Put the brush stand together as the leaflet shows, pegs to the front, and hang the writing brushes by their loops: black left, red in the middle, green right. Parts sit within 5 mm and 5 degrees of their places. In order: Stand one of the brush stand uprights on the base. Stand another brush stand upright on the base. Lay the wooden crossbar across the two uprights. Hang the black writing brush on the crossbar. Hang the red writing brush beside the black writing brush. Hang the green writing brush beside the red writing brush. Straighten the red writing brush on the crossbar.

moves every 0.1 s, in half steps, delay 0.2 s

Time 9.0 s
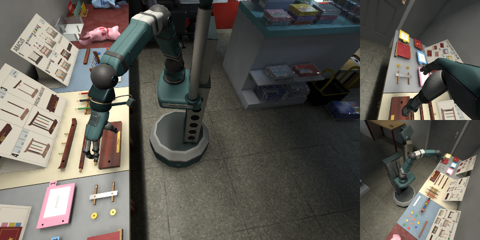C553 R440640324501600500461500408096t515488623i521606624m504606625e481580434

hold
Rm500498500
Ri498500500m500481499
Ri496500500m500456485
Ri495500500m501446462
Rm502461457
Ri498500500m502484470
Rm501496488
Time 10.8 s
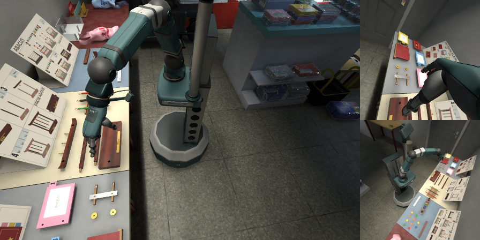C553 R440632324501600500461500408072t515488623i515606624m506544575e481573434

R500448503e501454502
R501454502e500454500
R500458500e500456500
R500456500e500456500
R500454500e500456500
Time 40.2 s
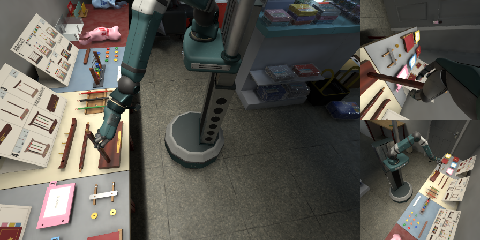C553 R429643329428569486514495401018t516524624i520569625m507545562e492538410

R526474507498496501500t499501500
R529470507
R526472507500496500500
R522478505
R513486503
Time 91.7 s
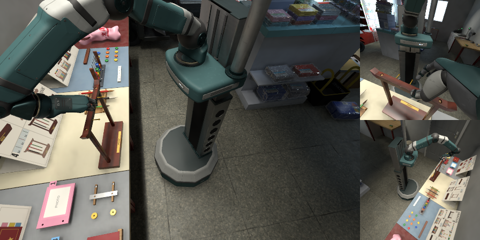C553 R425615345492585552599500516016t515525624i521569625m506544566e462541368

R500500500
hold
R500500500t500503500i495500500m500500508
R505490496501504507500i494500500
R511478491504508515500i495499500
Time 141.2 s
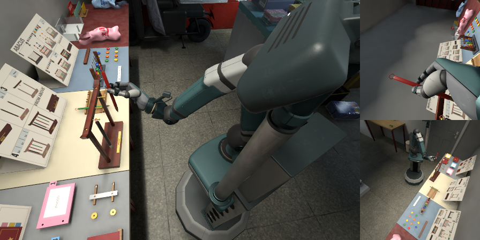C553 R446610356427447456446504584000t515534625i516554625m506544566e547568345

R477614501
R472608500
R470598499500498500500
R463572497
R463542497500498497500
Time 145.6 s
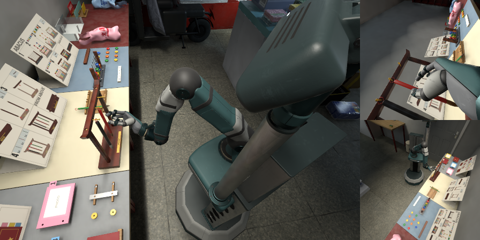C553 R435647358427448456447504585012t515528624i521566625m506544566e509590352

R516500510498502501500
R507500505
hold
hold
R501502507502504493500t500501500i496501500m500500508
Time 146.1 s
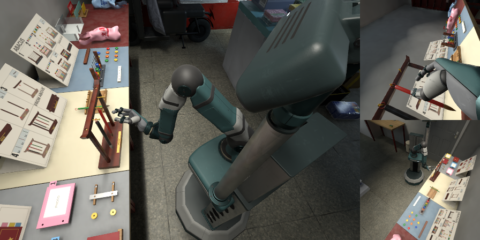C553 R439647361426447458449504586012t515528624i521566625m506544566e509590353

R502504514504506483500i495500500
R504504523504510473500
R503506529504510468500t500503500
R503508531506512464500t500509498i500493498m500500498
R504508533506510461500t500502500i500498500m500500501
R504508533506510461500t501507498i501493498m500500499
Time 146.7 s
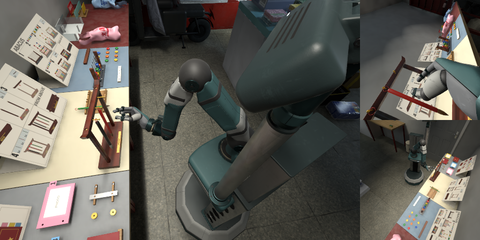C553 R439649366415464462456510589009t515530624i516566625m506544574e519582353

R504508536505510462500t500495501i499503501m500500501
R499508537504508461500i499503501m500500501
R495506538504506461500
R488504539504506461500
R481506542502504459500
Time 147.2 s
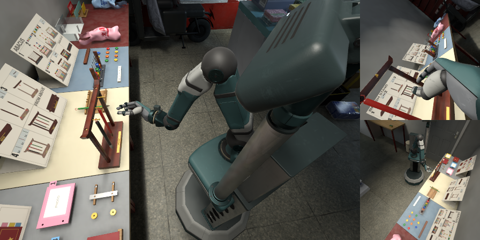C553 R439653374405496468468519593008t515530624i515564625m506543574e535572352

R474506547502504459500
R471506550502502459500
R462506555500502459500
R454504557500500459500
R443508560500498459500
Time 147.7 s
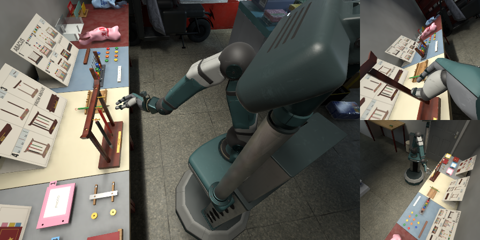C553 R432656385409529471479527594010t515529624i515564625m506543574e542570351

R437512562498498460500
R425520563496496461500
R415526560496494461500
R407534554496492464500
R403538549496492470500
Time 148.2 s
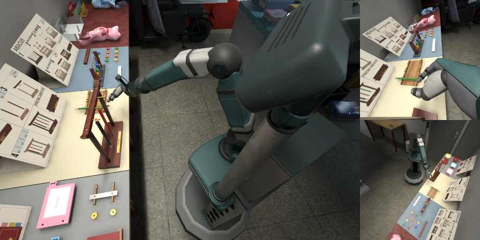C553 R416660400425558468487535593010t515529624i515564625m506543574e528578359

R402540542497492474500
R406538534498490478500
R424532524497492484500
R444522518498496488500
R471510509499498496500
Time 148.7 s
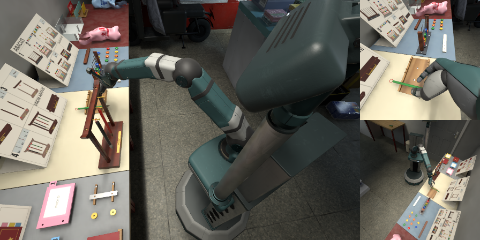C553 R393670410445574460489541591010t515529624i515564625m506543574e504602370

hold
hold
hold
R497518500
R496536498
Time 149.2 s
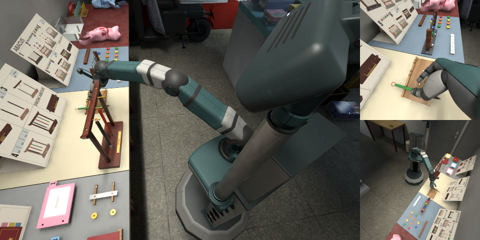C553 R387673411448575459489542590010t515529624i515564625m506543574e500608371

R493550495501498502500
R494552492
R490546491501498502500
R487540490501498502500
R485534489500498500500
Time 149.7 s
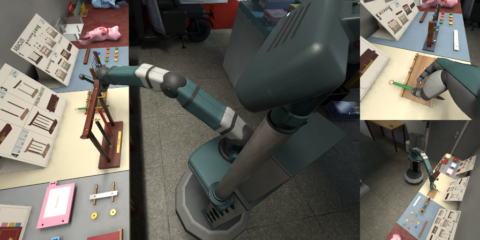C553 R386683410448575458488542590010t515529624i515564625m506543574e498613371

R487526487500498500500
R491514492
R497504497
hold
hold
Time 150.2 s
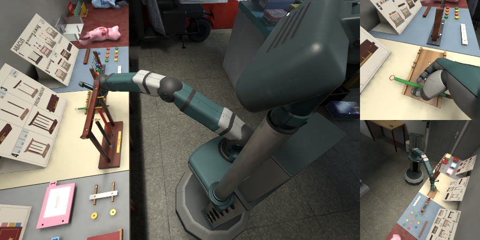C553 R383689408449575458486542590009t515529624i515564625m506543574e496617371

Rt500505500i500497500
hold
Rt500505500i500497500
Rt500504500i500497500
Rt500499500i500497500
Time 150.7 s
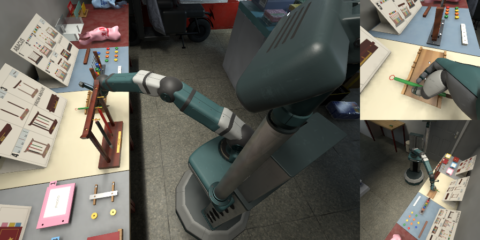C553 R383689408449575458487542590004t515533624i516561625m506543574e496617371

Ri500496501
hold
Ri501495500
Rt500502500i501495499
Rt500508498i501492497m500500499
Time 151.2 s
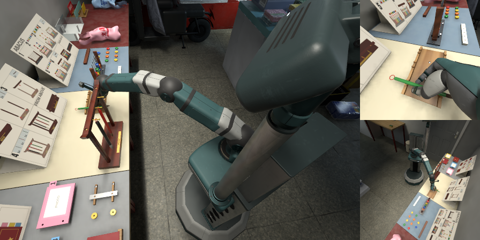C553 R383689408449575458487542590002t515532624i516556626m506543574e496617371

Rt501515495i502486494m500500497
Rt502521493i503481492
Ri503482492m500500497
Rt502519493m500500497
Rm500500497
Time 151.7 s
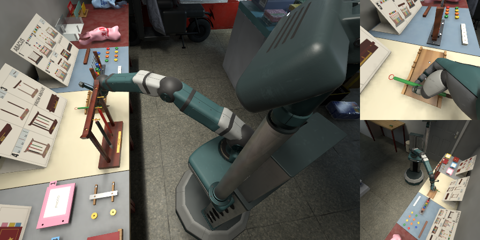C553 R383689408449575458487542590000t516535624i520552625m506543571e496617371

Rm500500497
hold
Rt502520493m500500497
Rt501520493m500500498
hold
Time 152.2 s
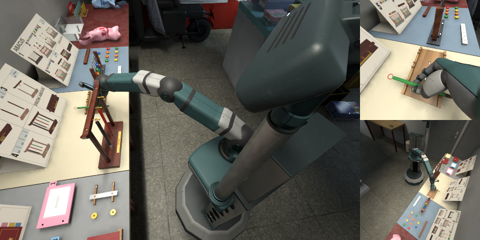C553 R383689408449575458487542590000t516534624i521552625m506544567e496617371

Rt500520492
Rt499520492
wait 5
R502478499501500502500
R503456497501500504500
R515446493502504514500
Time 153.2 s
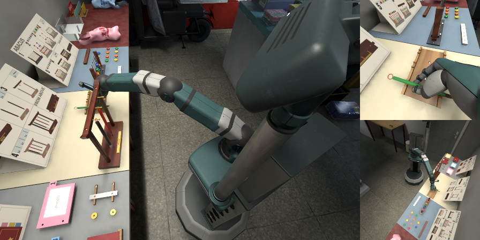C553 R383689408449575458487542590000t515535624i521552625m507544566e496616371

R528454487503508526500
R537468482504510533500t505513495
R541480481504512536500
R534490485502510530500
hold
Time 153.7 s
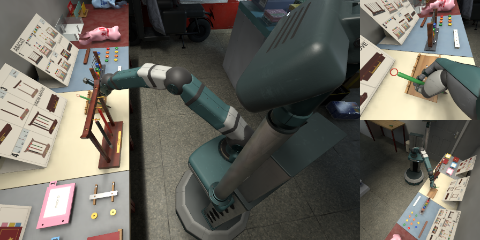C553 R388678406433565463485536592000t512542622i521547623m507544566e506598367

hold
hold
hold
R496504501500498497500
R490508501502496493500
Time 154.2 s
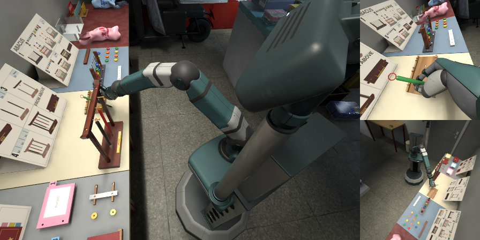C553 R391677404426557466484534593000t513542622i521547623m507544566e508595366

R486512502504494492500
R488512502504494492500
R487512503502494493500
R487512503502496493500
R487512503502496493500
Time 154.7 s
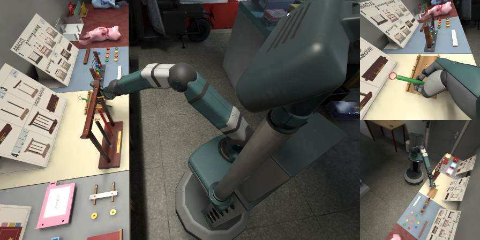C553 R389679404430562464482533593000t513542622i521547623m507544566e505599367

R488512505502494493500
R489512506504494492500
R489514506502494490500
R489514506501496492500
R489514506502496493500
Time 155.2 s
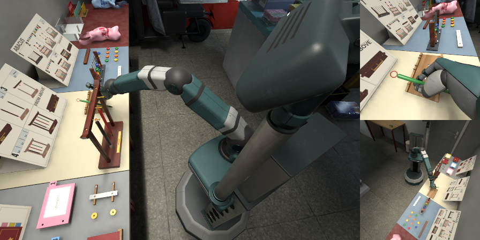C553 R386683405437568462480533592000t513542622i521547623m507544566e502604368

R491512505502494493500
R493512504504494492500
R494512502502494493500
R496512501502494493500
R497510500502494493500
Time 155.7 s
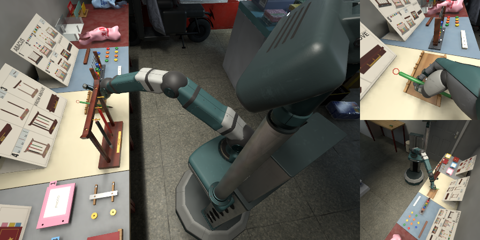C553 R384687406444573461478533592000t513542622i521547623m507544566e499610369

R497508500502494493500
R497508500501496494500
R497506500501496494500
R499506498501496494500
R499504498501496494500
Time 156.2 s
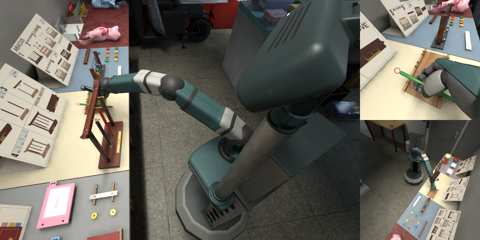C553 R383689406450576459476533591000t513542622i521547623m507544566e497614370

R500506500501496494500
R498504501502496496500
R500506500502496496500
R500504500501496494500
R500506500501496494500
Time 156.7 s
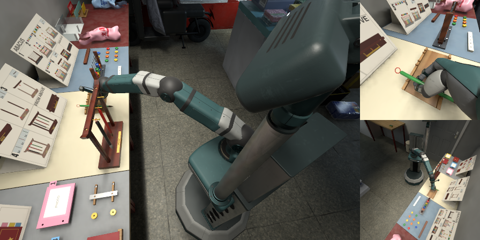C553 R383691406455579458474533591000t513542622i521547623m507544566e496617370

R498506501501496494500
R499508498501496494500
R499510498501496494500
hold
R500510500
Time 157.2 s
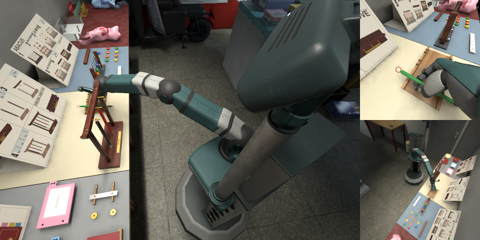C553 R383691406460581457472534590000t513542622i521547623m507544566e494620371

hold
hold
R500508500t502487503i495515502m500500506
R500506500t501486502i495519502
Rm500500506
Ri496518504m500500504
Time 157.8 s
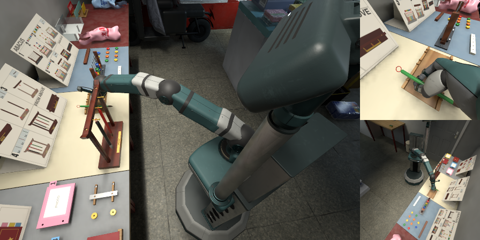C553 R383691406461581457472534590000t514537623i519550623m507543569e494620371

Ri496517504
Ri496519504
Rt501500501i495520504
R501508504i495522504
R501508507i495523504
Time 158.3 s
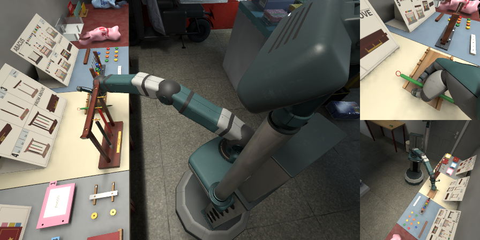C553 R383691406461581457472534590007t514528624i517556623m507543574e494620371

R501506507t500501500i495523503
R499504506i495523503
R501502504i495523503
R500502503i496520502
R501504502
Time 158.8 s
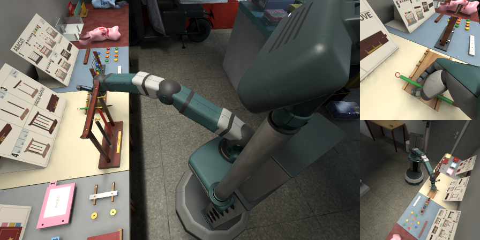C553 R383689407461581457472534590011t515528625i515565626m507543574e495620371

Ri497514500
Ri497512500
Ri497509500
Ri498508500
R504502505i498506499
R508492509499502498500i498505499
R514476517500504500500i499503500
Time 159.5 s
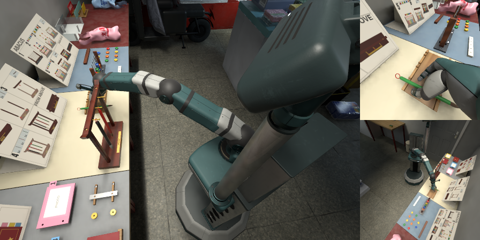C553 R383688407461582457472534590014t515529624i514571627m507543574e495619371

R517460517i500495500
R516436507i501491500
R512418493502496499500i501491499
R507404474502492499500
R500398459503488497500
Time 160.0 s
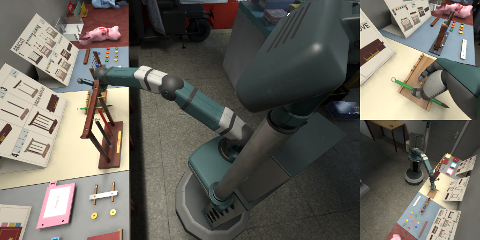C553 R386678410460582458473534590013t515529624i514570626m507543574e499611371

R496396446505484496500
R497400440507478496500i500499500
R498412432510472497500
R496424423513468497500
R497442422515464496500
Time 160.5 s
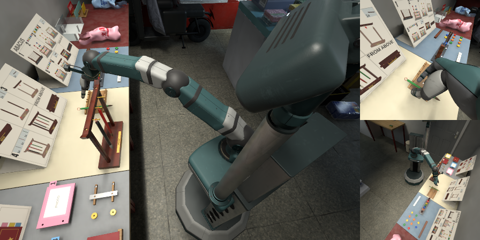C553 R387653398468584457461530587011t515529625i515566625m507543574e501604365

R501454423515464496500
R503468425515464496500
R502472428515464496500
R504478429515462496500
R505478431516462497500
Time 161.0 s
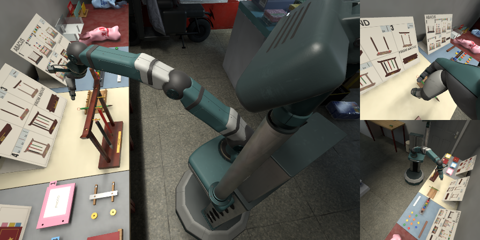C553 R387640379484591461437521574011t515529625i515566625m507543574e502600358

R508478431516464497500
R508480431516464497500
R509480435516464497500
R510480437514466498500
R509484448512474498500
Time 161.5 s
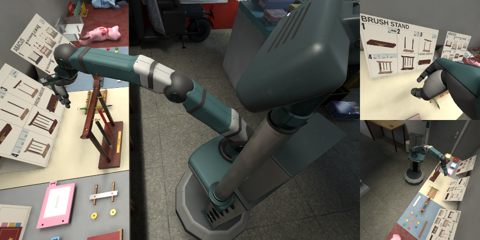C553 R389635363499596471416514552011t515529625i515566625m507543574e503596351

R508490462507480499500
R503494479504490499500
hold
hold
R500500500500500500500
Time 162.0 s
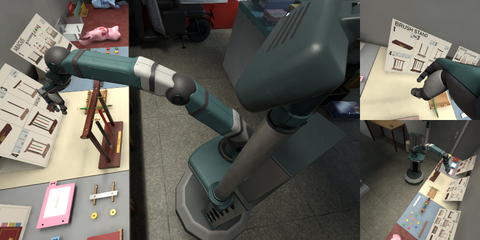C553 R391632353504598479408512537011t515529625i515566625m507543574e504595348

hold
B505500497
B515500491
B527500484
B537499477
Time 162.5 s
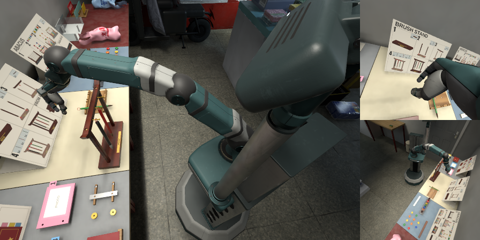C553 R391632356504598479408511538011t515529625i515566625m507543574e503595350

R500502503 B546499471
B555498467
R500500503 B562498464
B567498460
B570497458
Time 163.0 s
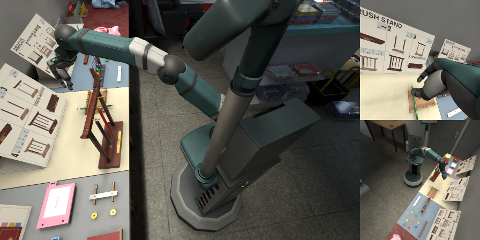C553 R383632398502598479413512547011t515529625i515566625m507543574e494595380

R501500502 B571497457
B571497458
B570497460
B566497461
B559498466
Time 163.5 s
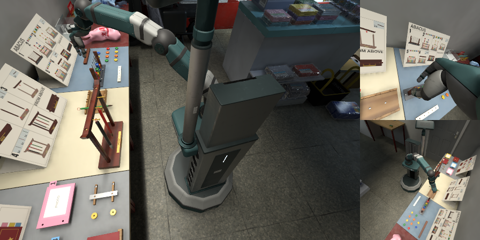C553 R379632459498598479421512560011t515529624i515566625m507543574e487595424

B552498470
B543499475
B534499480
R500498497 B523499487
R501498494 B512500493
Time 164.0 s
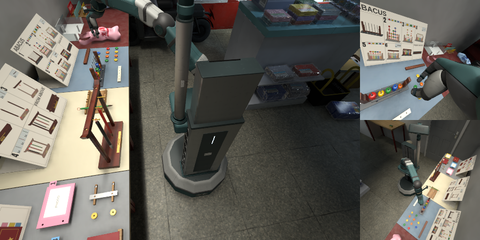C553 R382632501496598479428512568011t515529624i515566625m507543574e485595454

B506500502
B511500511
B522500522
R499504506 B534501533
R498502501 B543501544
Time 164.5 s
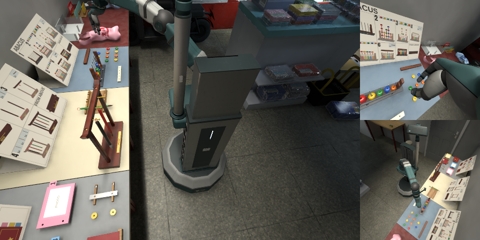C553 R379632505496598479426512567011t515529624i515566625m507543574e483594461

R497500497 B552502552
B560503559
B566504566
R499500498 B569504568
B570505569
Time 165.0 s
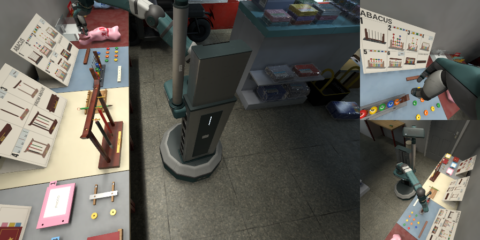C553 R358632499500598479415512552011t515529624i515566625m507543574e469594475

B571505570
B570505568
B566504563
B561504558
R502500499 B554503551
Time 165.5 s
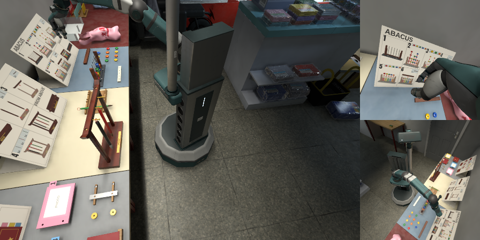C553 R333632485506598479405512530011t515529624i515566625m507543574e446594489

R500500500 B545502543
B535502533
B525501524
R503498500 B514501512
R501498504
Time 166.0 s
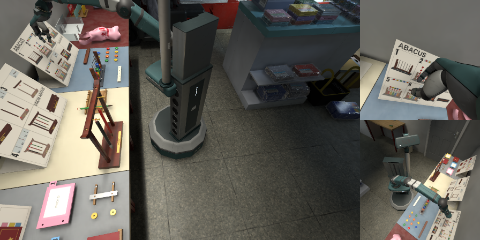C553 R320632474509598480402512515011t515529624i515566625m507543574e431595494

hold
hold
hold
hold
hold
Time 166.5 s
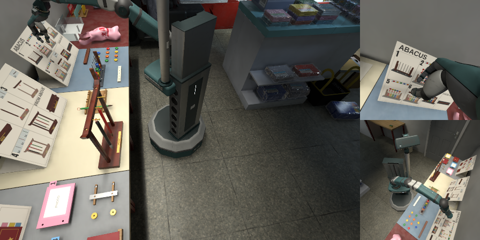C553 R319632475509598480402512515011t515529624i515566625m507543574e430595495

R507504486503492500500
R515510472507484502500
R524516454510474502500
R532520445513468503500
R535522439514466501500
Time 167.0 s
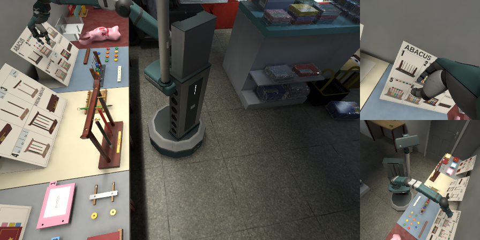C553 R322634470509598486401510505011t515529624i515566625m507543574e433592493

R537524438515464503500
R538524440514464504500
R539524441514464504500
R542522441514466504500
R541522443514466504500
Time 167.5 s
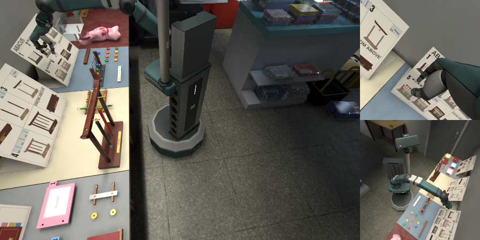C553 R331640455509600502404509475011t515529625i515566625m507543574e439587488

R544524443514464504500
R545524444514464504500
R546524446514464504500
R546522446512464505500
R547524448512464505500
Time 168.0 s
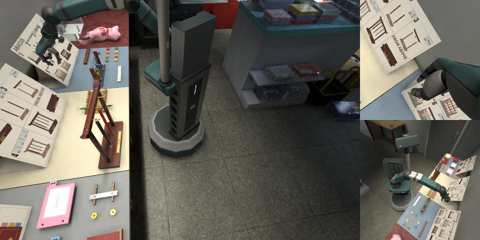C553 R341646442502599516416510447011t515529624i515566625m507543574e445583484

R549524449512464505500
R548522452512464505500
R551524452514464507500
R551524455514464507500
R552524457514464507500
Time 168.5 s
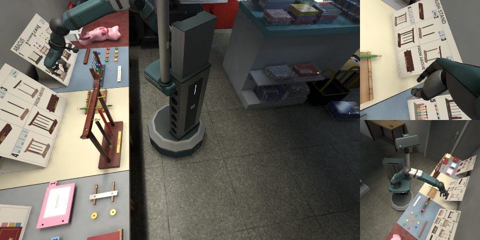C553 R353652430489596526436513425011t515529625i515566625m507543574e451580481

R552524457512464508500
R554524458512466508500
R553524461512466508500
R555524462512464508500
R555524462512464508500
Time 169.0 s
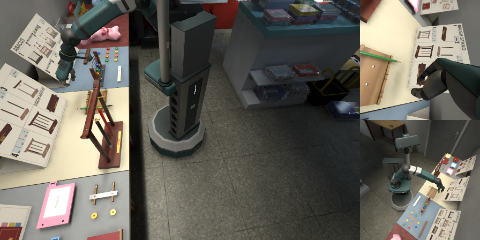C553 R365659420473591531461519410011t515529624i515566625m507543574e457578478

R554524465512464508500
R556526467512466508500
R557524468510464509500
R557524468510464509500
R557524471510464509500
